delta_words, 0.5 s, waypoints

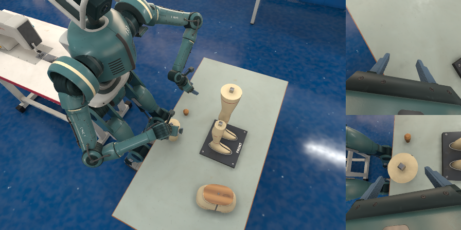R -77 1011 567, 11 84 54, 98 0 -21, 110. L 62 1094 890, 53 82 22, 38 0 -92, 72. Base. Camera 1175, -5 84 54, 100 6 0

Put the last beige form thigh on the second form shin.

R right 7 down 58 away 37 tipaway 0 L right 0 B500500500
